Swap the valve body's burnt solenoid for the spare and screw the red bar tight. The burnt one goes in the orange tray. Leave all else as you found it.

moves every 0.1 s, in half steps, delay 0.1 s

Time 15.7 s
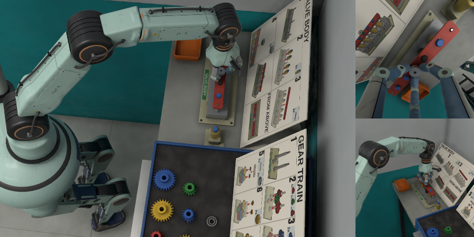C566 R521838443500600500400500496026t500479646i518510647m481511647e439757420

hold
R498500501500508500500m500499500
R498500501500546500500m500499500
R500500500500586500500
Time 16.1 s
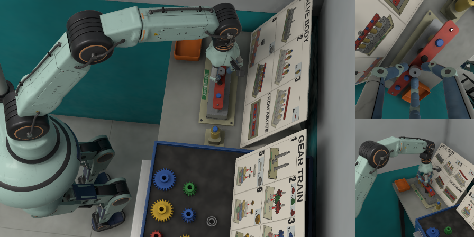C566 R521838443500600500400500498032t500476647i521512646m479512646e438757420

R500500500500606500500
R500500500500608500500
R500500500500608500500
R500500500500610500500
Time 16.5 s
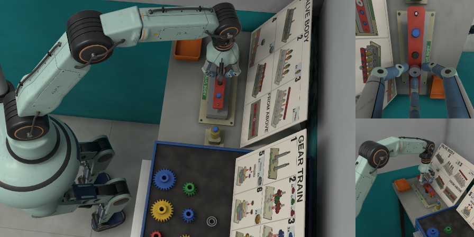C566 R521838443500600500424500565032t500476647i521512646m479512646e439757420

R500500500500610500500
R501500502500608500500
R501500502500610500500
R500500500500610500500
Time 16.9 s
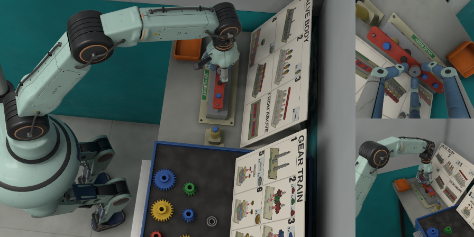C566 R521838443500600499498501600032t500476647i521512646m479512646e439757420

R499500498500610500500
R502500499502610499500
R502500499502610499500
R500500500500608500500
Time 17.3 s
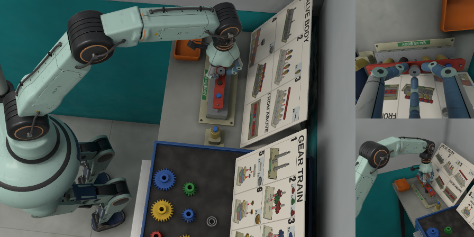C566 R521838443500600500573500569032t500476647i521512646m479512646e439757420

R498500501500610500500
R500500500500608500500
R500500500502610499500
R500500500502610499500
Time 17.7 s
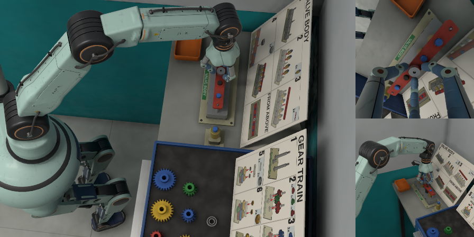C566 R521838443500600500600500493032t500476647i521512646m479512646e439757420

R500498500500610500500
R500500500500610500500
R500500500500610500500
R500500500502610499500
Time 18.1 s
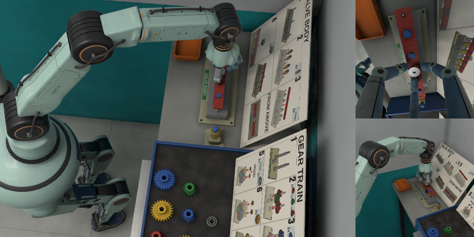C566 R521838443500600500562500421032t500476647i521512646m479512646e439757420

R500500500502608499500
R500500500500610500500
R500500500500610500500
R500500500500608500500
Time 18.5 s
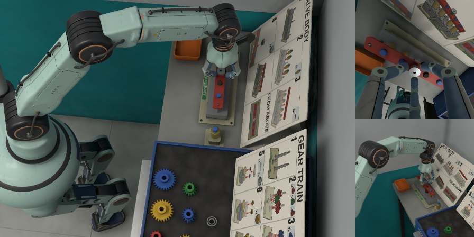C566 R521838443500600500482500402032t500476647i521512646m479512646e438757420

R500500500500610500500
R500500500500604500500
R500500500500564500500
hold
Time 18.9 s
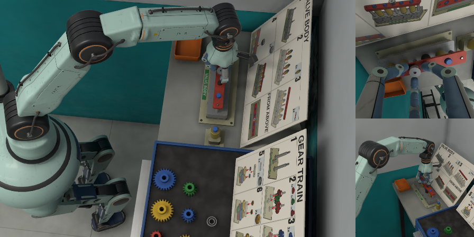C566 R521838443500600500416500445032t500476647i521512646m479512646e438757420

hold
hold
R500500500500500500500t500505500i496498500m504498500
hold
Rt500505500i496498500m504498500
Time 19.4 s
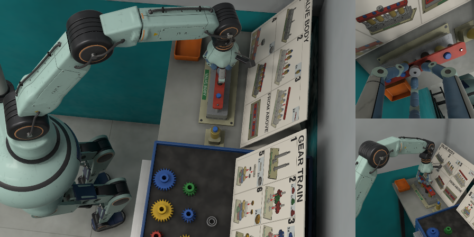C566 R521838443500600500412500453031t500477647i521512646m479511646e438757420

Rt500505500i496497500m504498500
Rt500501500i496497500m500501500
Rt500502499i498498499m503499499
Rt500507496i492495495m510495495
Rt500510495i489494493m513492493
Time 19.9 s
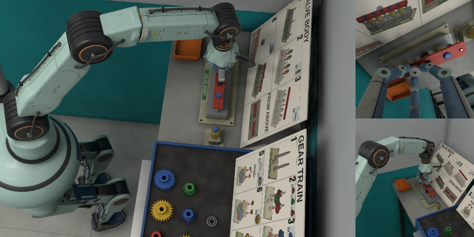C566 R521838443500600500412500453023t500481647i517510647m482510647e438757420

R500500500500476500500i489494494m512493494
R500500500500430500500
R500498500500400500500
R500498500500392500500i490493495m513494494
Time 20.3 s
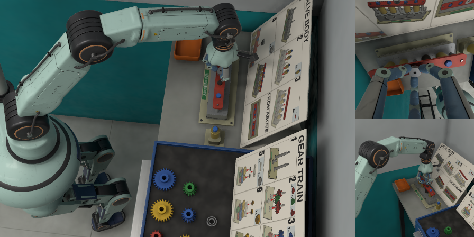C566 R521838443500600500433500426021t500483646i515510646m482508646e438757420

R500498500500390500500t500510496i489492494m515494493
R500498500500390500500t500511495i487491493m517493492
R500498500500390500500t500512494i487490492
R499498498500390500500
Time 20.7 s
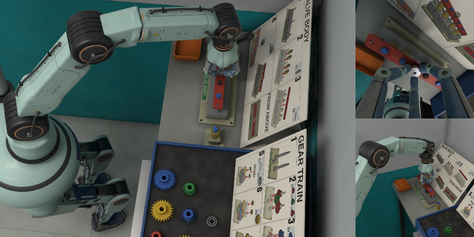C566 R521838443500600500510500400020t500483646i515510646m483508646e439757420

R499498498500390500500
R500498500500390500500
R502498499499392498500
R502498499499390498500
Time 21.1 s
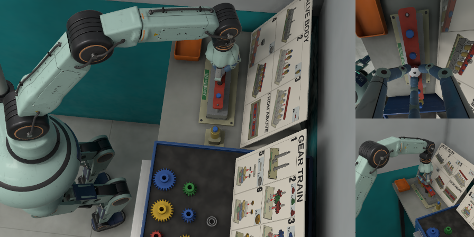C566 R521838443500600500580500440020t500482646i515509645m483508646e439757420

R502498499498390501500
R502498499498390501500
R502498499500390500500
R502498499500390500500
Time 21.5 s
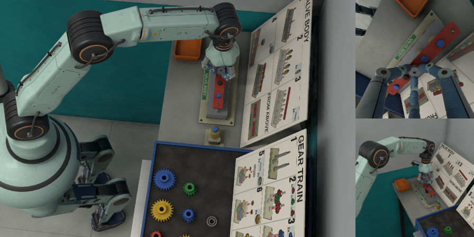C566 R521838443500600500598500519020t500482646i515509645m483508646e439757420

R502498499500390500500
R503498501500390500500
R503498501499390498500
R501498502499390498500
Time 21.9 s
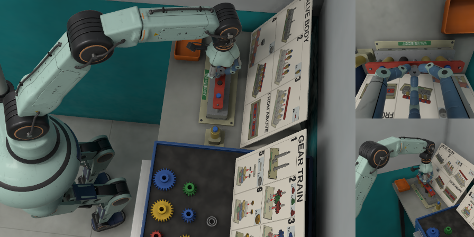C566 R521838443500600500552500585020t500482646i516509646m484508646e439757420

R500498500500390500500
R502498499500390500500
R501498502500390500500
R501498502499390498500
